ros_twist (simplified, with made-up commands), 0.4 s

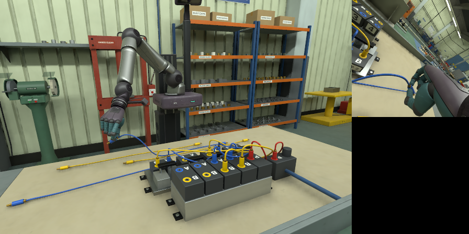R 489 -417 952, 16 -23 -96, 93 -30 22, 2, tips 17 34 106, 18 58 108, 7 45 62, -10 43 56, -22 42 51. Base. Camera 1193 -436 1212, -90 35 -25, 37 93 -3

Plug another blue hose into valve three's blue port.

twist: {linear: {x: 0.129, y: 0.148, z: 0.051}, angular: {x: 0.49, y: -0.34, z: -0.35}}
gripper: {position: 0.000}
thumb: {thumb_x: 0.000, thumb_y: 0.000, thumb_z: 0.000}
index: {index_x: 0.000, index_y: 0.000, index_z: 0.000}
middle: {middle_x: 0.000, middle_y: 0.000, middle_z: 0.000}
ring: {ring_x: 0.000, ring_y: 0.000, ring_z: 0.000}
little: {little_x: 0.000, little_y: 0.000, little_z: 0.000}
cmd_vel: {linear: {x: 0.000, y: 0.000}, angular: {z: 0.000}}
